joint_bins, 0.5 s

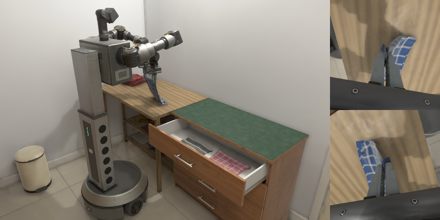R joints 103 10 -110 113 -68 5 123, 442 -74 1001, 0 1 -100, -93 37 0, 4. L joints 102 15 -111 99 -70 8 61, 519 120 1002, 1 -1 -100, 93 -37 1, 5. Torso joints 807. Base. Camera -984 -1543 1670, 66 63 -41, 68 -73 -2

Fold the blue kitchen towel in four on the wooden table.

148 140 139 153 123 144 110 0 154 130 131 174 132 139 201 9 127 128 128 128
